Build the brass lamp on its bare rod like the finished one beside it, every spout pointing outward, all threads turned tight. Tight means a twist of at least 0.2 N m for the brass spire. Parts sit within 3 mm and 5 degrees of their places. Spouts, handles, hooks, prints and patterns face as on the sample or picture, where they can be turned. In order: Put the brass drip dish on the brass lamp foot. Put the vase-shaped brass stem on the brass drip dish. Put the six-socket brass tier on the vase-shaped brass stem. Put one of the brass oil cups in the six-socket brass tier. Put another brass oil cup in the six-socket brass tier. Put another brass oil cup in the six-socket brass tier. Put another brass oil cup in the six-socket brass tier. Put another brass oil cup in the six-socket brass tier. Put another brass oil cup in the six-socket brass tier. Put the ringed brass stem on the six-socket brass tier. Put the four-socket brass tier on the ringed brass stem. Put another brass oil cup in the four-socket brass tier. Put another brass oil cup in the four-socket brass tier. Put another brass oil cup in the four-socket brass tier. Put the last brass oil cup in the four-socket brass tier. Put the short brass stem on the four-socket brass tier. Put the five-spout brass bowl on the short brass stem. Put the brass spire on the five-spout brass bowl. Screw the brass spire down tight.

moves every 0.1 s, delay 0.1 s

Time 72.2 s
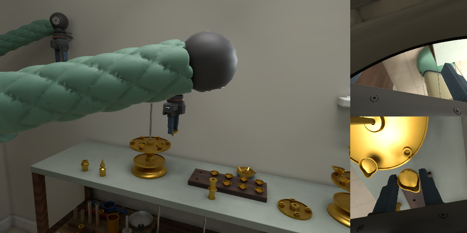C513 R500576496500600500535500594033e517498372 L350517573500600500567500426110e237514554

R495514502500494500500
R500508498
hold
hold
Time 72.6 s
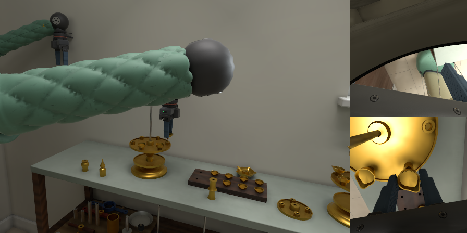C513 R498581497500600500527500596033e518500374 L350517573500600500567500426110e237514554

hold
R500499499
R500502499
R499504499
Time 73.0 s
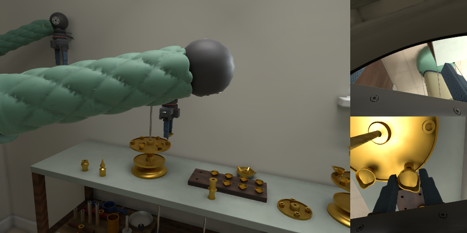C513 R498581497500600500527500596033e518501374 L350517573500600500567500426110e237514554

R499504499e499503508
R499504499e499503508
R500504499e500506506
R500505498e500507507
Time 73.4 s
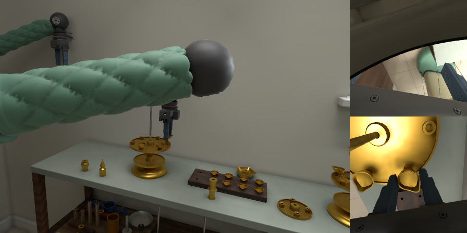C513 R497583498500600500527500596033e518501375 L350517573500600500567500426110e237514554

R500505498e500506506
R500504499e500506506
R500504499e500506506
R500502499e500506506
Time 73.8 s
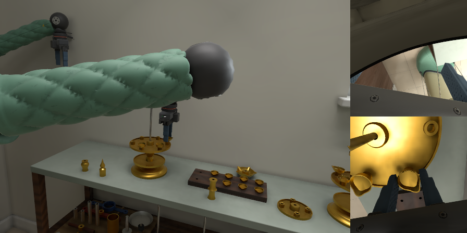C513 R498586498500600500527500596033e518502375 L350517573500600500567500426110e237514554

Re499503507
hold
hold
R499499498501500501510
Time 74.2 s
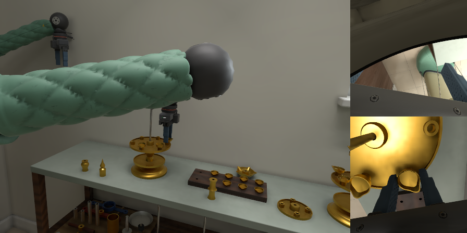C513 R498586498500600500527500596033e518502375 L350517573500600500567500426110e237514554

R499499498501500501509
R500499498500500500500
hold
R500498499
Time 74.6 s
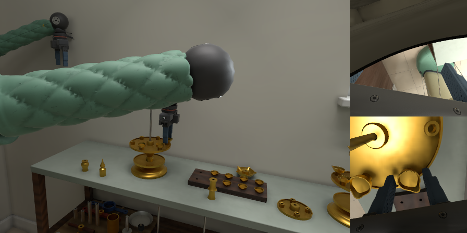C513 R498586497500600500527500596042e518503375 L350516573500600500567500426110e237514554

R500489499
R501477499500501500503
R511474495501508502500
R525480490502516506500
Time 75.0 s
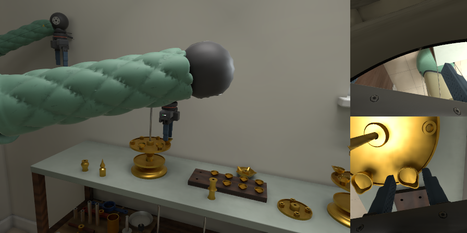C513 R498581498500600500529500596045e518500373 L350517573500600500567500426110e237514554

R534494488504523509500e506510481
R536508488505528509500
R536516488506530509500
R536517489507531509500
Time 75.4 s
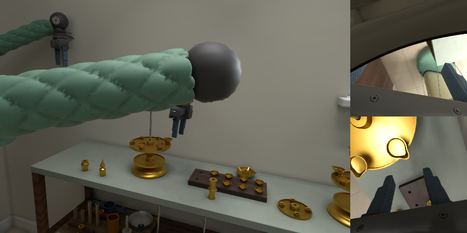C513 R512580493489599508561500579045e521506361 L350516573500600500567500426110e237514554

R536516490509530507500
R537516490510530506500e504517475
R538516490510530505500
R538515490510530505500
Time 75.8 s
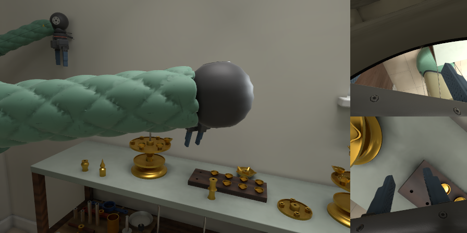C513 R528588489487595527590500544045e522512348 L350517573500600500567500426110e237514554

R539517490511530503500
R540519490512530502500
R533524491510525501500e501514488
R525532492507519500500e501513497
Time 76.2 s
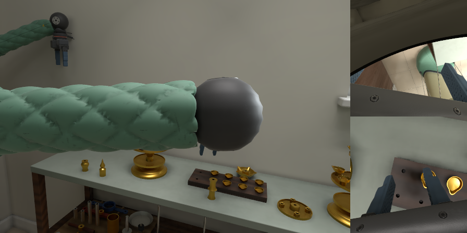C513 R545596485498589545600501502045e522518337 L350516573500600500567500426110e237514554

R514530496504511499500
R505520498502504499500
R500510499
R499504498
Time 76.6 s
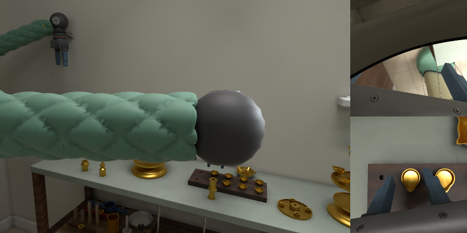C513 R550607483506587550599500488045e523522337 L350517573500600500567500426110e237514554

hold
hold
R500503499
R500509499
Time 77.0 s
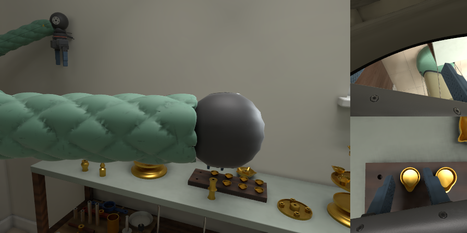C513 R550608483506587550599500488045e523522337 L350516573500600500567500426110e237514554

R499512498
R499512498
R499509498
R500504499
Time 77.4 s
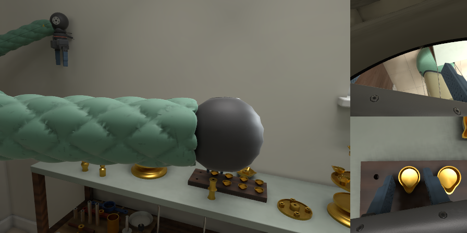C513 R550614483506587550599500488045e523524338 L350517573500600500567500426110e237514554

hold
R500499499
R500499499500500500460
R500499499500500500460
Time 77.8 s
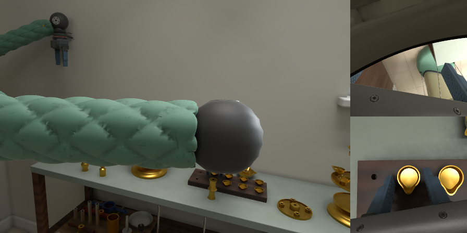C513 R550615483506587550599500488045e523525338 L350517573500600500567500426110e237514554

R500498499500500500460
R500498498500500500467
hold
hold
hold
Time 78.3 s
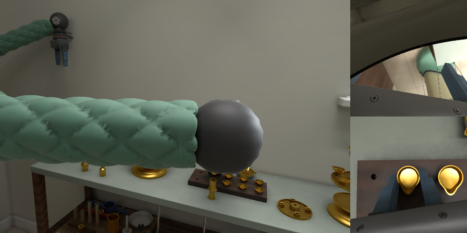C513 R550614483506587549599500488032e523525338 L350517573500600500567500426110e237514554

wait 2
R499496499
R499492499
R500486499
R500480499e500493505
R497468502500502500500e499485505
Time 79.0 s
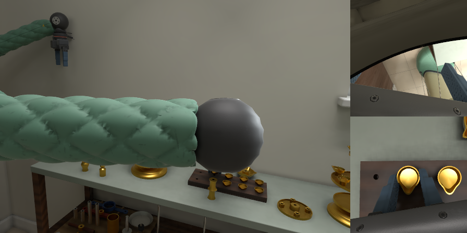C513 R550611483506587549599500488032e523522337 L350517573500600500567500426110e237514554

R494457507500506500500
R490449516500513500500
R488446523500519500500
R485447526500525500500e496466534
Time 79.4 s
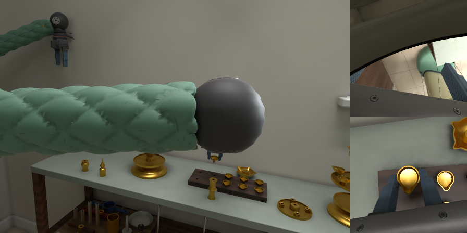C513 R547593488512587548597500475032e522511341 L350516573500600500567500426110e237514554

R484445527500530500500e493460540
R482447527500533500500e491462546
R480451525500533500500e488466549
R476451526500534500500e485466554
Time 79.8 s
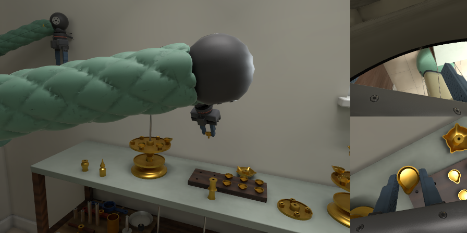C513 R540571501532587538577500436032e518494357 L350517573500600500567500426110e237514554

R471455524500533500500e481466556
R462460521500533500500e478468558
R454468518500533500500e476472558
R448483511500532500500e476479556
